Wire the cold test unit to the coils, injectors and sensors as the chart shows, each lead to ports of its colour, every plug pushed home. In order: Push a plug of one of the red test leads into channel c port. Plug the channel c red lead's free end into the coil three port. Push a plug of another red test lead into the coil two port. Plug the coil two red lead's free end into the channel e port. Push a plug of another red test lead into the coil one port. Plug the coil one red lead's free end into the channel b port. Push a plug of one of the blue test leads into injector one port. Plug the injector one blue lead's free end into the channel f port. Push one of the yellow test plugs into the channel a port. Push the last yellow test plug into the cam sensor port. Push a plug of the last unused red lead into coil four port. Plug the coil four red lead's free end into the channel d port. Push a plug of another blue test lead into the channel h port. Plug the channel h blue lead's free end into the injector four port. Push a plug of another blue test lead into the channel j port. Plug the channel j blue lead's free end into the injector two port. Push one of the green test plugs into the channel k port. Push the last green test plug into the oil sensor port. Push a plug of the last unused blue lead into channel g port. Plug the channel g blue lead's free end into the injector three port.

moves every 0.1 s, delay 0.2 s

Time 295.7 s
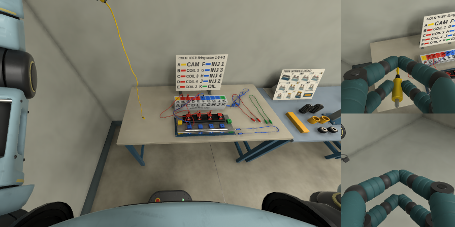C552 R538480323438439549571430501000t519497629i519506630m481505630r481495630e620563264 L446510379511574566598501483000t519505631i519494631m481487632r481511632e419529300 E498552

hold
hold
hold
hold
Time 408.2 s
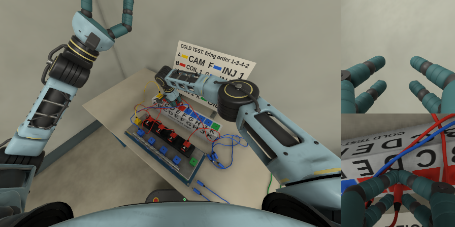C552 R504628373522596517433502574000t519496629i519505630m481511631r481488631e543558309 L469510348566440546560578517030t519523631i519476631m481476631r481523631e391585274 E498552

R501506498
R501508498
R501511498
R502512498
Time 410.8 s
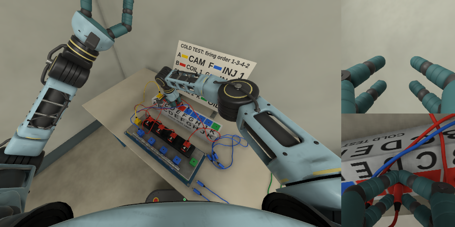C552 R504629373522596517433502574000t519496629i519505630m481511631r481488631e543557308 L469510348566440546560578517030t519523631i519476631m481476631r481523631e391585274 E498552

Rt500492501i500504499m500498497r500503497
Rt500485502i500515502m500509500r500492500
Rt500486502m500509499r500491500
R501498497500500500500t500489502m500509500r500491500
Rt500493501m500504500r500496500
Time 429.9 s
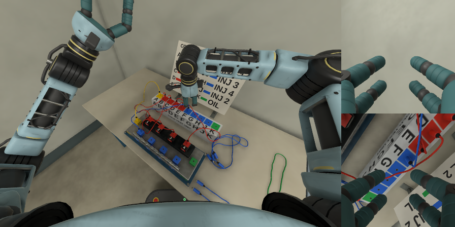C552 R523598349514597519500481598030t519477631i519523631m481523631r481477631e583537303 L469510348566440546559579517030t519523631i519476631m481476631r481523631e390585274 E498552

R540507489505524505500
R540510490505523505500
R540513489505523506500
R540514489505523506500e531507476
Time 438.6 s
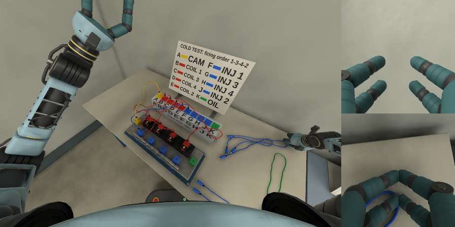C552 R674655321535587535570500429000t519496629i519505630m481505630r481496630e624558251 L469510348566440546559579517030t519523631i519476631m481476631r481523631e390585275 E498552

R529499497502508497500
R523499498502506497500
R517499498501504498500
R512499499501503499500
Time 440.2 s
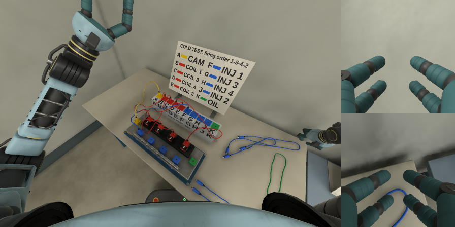C552 R682641321542585533561500421024t519479631i519519631m481520631r481481631e625555246 L468510348566440546559578517030t519523631i519476631m481476631r481523631e390585275 E498552

hold
hold
hold
hold
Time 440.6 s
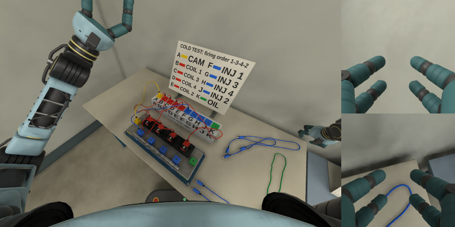C552 R680637321542585533561500421029t519477631i519523631m481523631r481477631e625554243 L469510348566440546559579517030t519523631i519476631m481476631r481523631e390585275 E498552

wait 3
R499498499
hold
hold
R499499498
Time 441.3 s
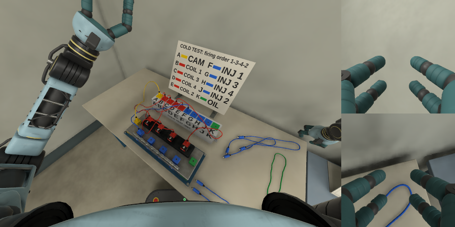C552 R680637321542585533561500421029t519477631i519523631m481523631r481477631e625554243 L468510348566440546559579517030t519523631i519476631m481476631r481523631e390585275 E498552

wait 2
R498499499
R497498502498498500500
R493498506496494500500
R488497512493488500500
R480498518490482501500
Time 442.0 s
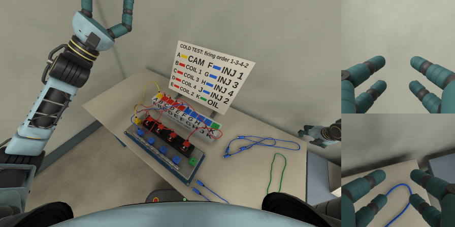C552 R680637321542585532562499422029t519477631i519523631m481523631r481477631e625554244 L468510348566440546559579517030t519523631i519476631m481476631r481523631e390585275 E498552

R472499522487476502500
R462501526485470505500
R451503529485464508500
R438506531486458512500e495512528 Le500500500
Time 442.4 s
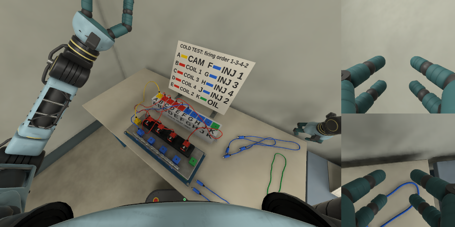C552 R673637327534589530577492437029t519477631i519523631m481523631r481477631e624555249 L468510348566440546559579517030t519523631i519476631m481476631r481523631e390585275 E498552

R427508530489452516500e493517527
R416510526492446521500e491523526
R409508522499442526500e490526524
R406503517506442529500e489529520
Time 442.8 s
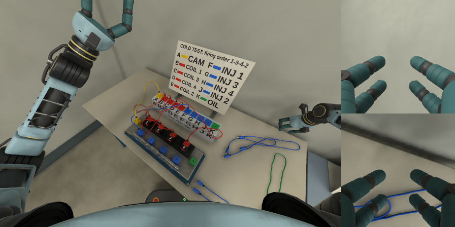C552 R652639338507597525598497483030t519477631i519523631m481523631r481477631e622559258 L468510348566440546559579517030t519523631i519476631m481476631r481523631e390585275 E498552

R407497512514443532500e488531516
R413491507521446533500e488531514
R422485503527452534500e487532510
R434481500532459533500e487531507
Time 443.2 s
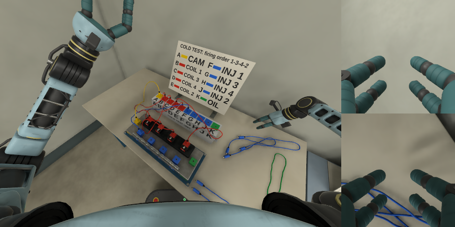C552 R620641344460590520584526548030t519477631i519523631m481523631r481477631e619569264 L469510348566440546559579517030t519523631i519476631m481476631r481523631e390585275 E498552

R447478497534466531500e487528503
R461478494534474527500e489526501
R472480494531481523500e489523499
R481483494526488518500
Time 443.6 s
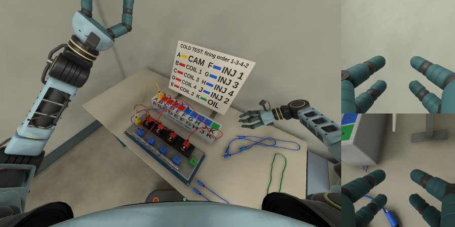C552 R598634345423561519540523589030t519477631i519523631m481523631r481477631e616577265 L469510348566440546559579517030t519523631i519476631m481476631r481523631e390585275 E498552

R489488495519493513500
R494492496511496508500
hold
hold
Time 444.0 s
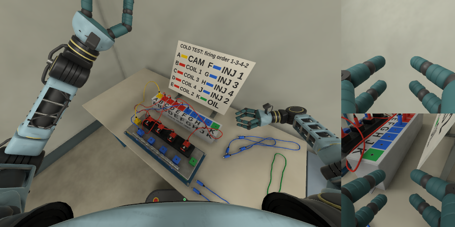C552 R591628343410538522524502597030t519477631i519523631m481523631r481477631e614582264 L469510348566440546559579517030t519523631i519476631m481476631r481523631e390585275 E498552

hold
hold
B494494501
B485483502
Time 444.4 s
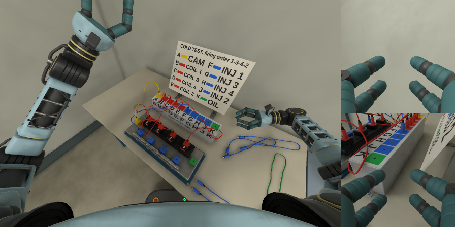C552 R591627343409536521523501597030t519477631i519523631m481523631r481477631e614583264 L469510348566440546559579517030t519523631i519476631m481476631r481523631e390585275 E498552

R501499497501500500500 B476472504
B471468504
R504500496 B473470503
B481479502
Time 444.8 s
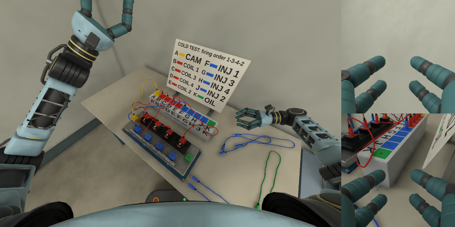C552 R591627342409536521523500597030t519477631i519523631m481523631r481477631e614582263 L469510347566440546559579517030t519523631i519476631m481476631r481523631e391585274 E498552

B492491502
hold
hold
hold
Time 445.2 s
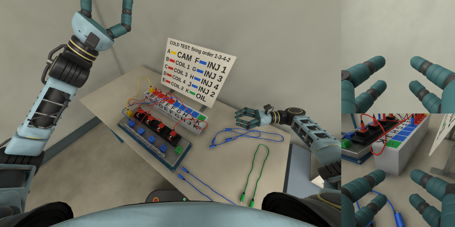C552 R590627344409536521523500597030t519477631i519523631m481523631r481477631e612583265 L467510349566440546559579517030t519523631i519476631m481476631r481523631e389585275 E498552

hold
hold
hold
hold
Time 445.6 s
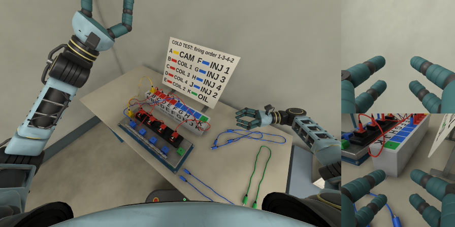C552 R591627343409536521523500597030t519477631i519523631m481523631r481477631e613583264 L469510348566440546559579518030t519523631i519476631m481476631r481523631e389585275 E498552

hold
hold
R500499498
hold
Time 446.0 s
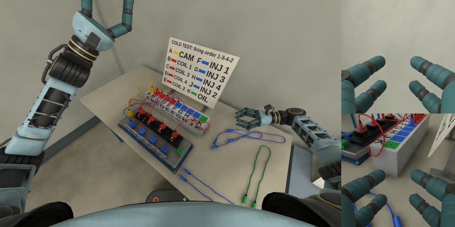C552 R591627343409536521523500597030t519477631i519523631m481523631r481477631e614583264 L469510348566440546559579517030t519523631i519476631m481476631r481523631e390585274 E498552

hold
R499500499
R498505499e499506501 L498505499e501506501
R499513499e499515501 L499514498e501514501
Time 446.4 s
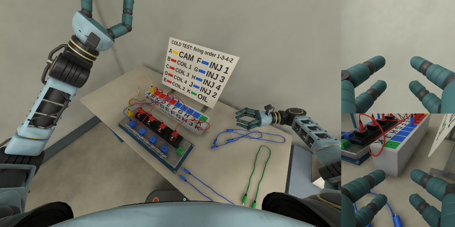C552 R591628343409536521523500597030t519477631i519523631m481523631r481477631e613583264 L469510348566440546559579517030t519523631i519476631m481476631r481523631e390585275 E498552

R499522499e499523502 L499523498e501523500
R499528499e498528503 L499529499e501528499
R499530499e497529503 L499531499e502530499
R499528499e498528502 L499528499e501528500
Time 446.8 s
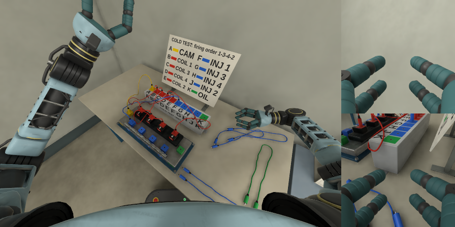C552 R591628343409536521523500597030t519477631i519523631m481523631r481477631e613583264 L469511348566440546559579517030t519523631i519476631m481476631r481523631e390586274 E498552

R499521499e501524499 L499521498e500523503
Re502516499 L499511498e499514503
hold
hold
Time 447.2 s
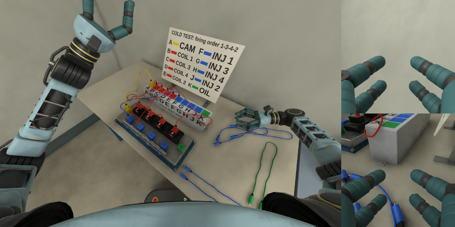C552 R591628343409536521523500597030t519477631i519523631m481523631r481477631e613583264 L469510348566440546559579517030t519523631i519476631m481476631r481523631e390585275 E498552

hold
R500502498t500501500i500499500m500499500r500501500
R501513499t500504499i500495499m500495499r500505499
R502524499t500513496i500480493m500480493r500520493
R502528499t500505499i500493498m500493498r500507498
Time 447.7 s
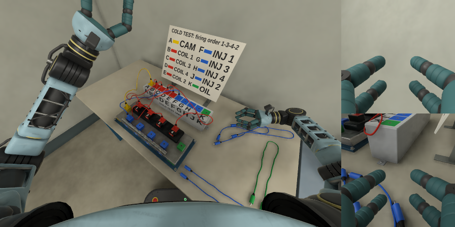C552 R591629343409536521523500597028t519478631i519522631m481522631r481478631e613583264 L469510348566440546559579517030t519523631i519476631m481476631r481523631e390585275 E498552

R501525499t500514495i500479491m500479491r500521491
R500518499500499500500t500495502i500508503m500508503r500492503
R499511499i500509504r500491504
Rm500514505r500487505
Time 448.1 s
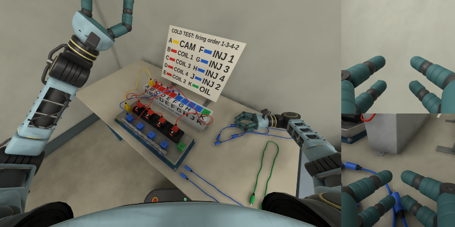C552 R592637343409535521523500597001t519490628i519506626m481507626r481493626e608587269 L469510348566440546559579517030t519523631i519476631m481476631r481523631e390585275 E498552

R499505499m500509503r500493502
Rm500503501r500498501
Rm500499500
hold
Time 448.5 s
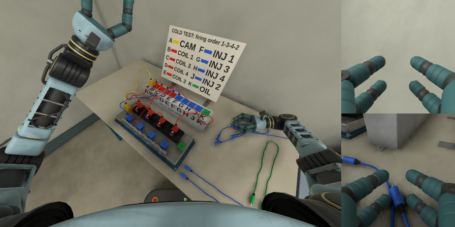C552 R592639343409535521522500598020t519481631i519518631m481521631r481481631e607588271 L469510348566440546559579517030t519523631i519476631m481476631r481523631e390585275 E498552

hold
R500500499
R500501498
hold
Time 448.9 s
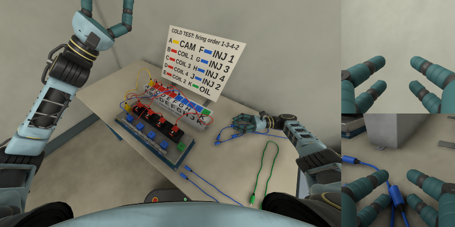C552 R592639343409535521522500598021t519481631i519518631m481519631r481481631e607588271 L469510348566440546559579517030t519523631i519476631m481476631r481523631e390585275 E498552

hold
hold
Rr500499500
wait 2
Rt500504500i500495500m500495500r500505500
hold
Rt500504500i500495500m500495500
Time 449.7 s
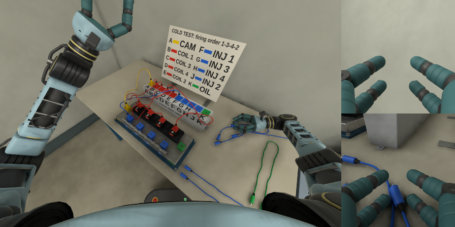C552 R592639343409535521522500597020t519482631i519518631m481519631r481482631e607588272 L469510348566440546559579517030t519523631i519476631m481476631r481523631e390585275 E498552

Rt500504501i500495500m500494500r500506500
Rt500504500i500495500m500494500r500507499
Rt500505500i500495500m500494499r500507499
Rt500506500i500495500m500500499r500508499
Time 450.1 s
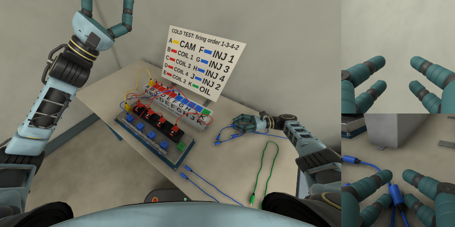C552 R592639343409535521522500598008t519487631i519512631m481514632r481484632e607588272 L469510348566440546559579517030t519523631i519476631m481476631r481523631e390585275 E498552

Rt500505500i500495500m500500499r500503499
Rt500505500i500495500
Rt500505500i500495500
Rt500506500i500494500
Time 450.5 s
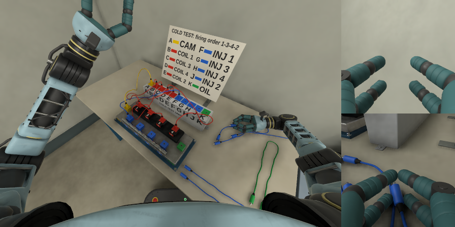C552 R592639343409535521522500598000t519493632i519507632m481514631r481485632e607588272 L469510348566440546559579517030t519523631i519476631m481476631r481523631e390585275 E498552

Rt500507499i500493499
R499499499t500506497i500492496m500493498r500509497
R499495499t500510495i500484492m500486495r500517494
R499488499t500514492i500478487m500480491r500523490
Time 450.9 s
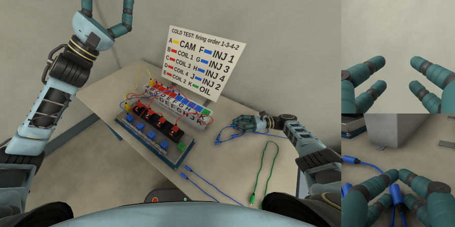C552 R592639343409535521522500598000t519495632i519507633m481513631r481486632e607588272 L469510348566440546559579517030t519523631i519476631m481476631r481523631e390585275 E498552

R500479499m500480491
R500478499i500478488
R499485498
hold
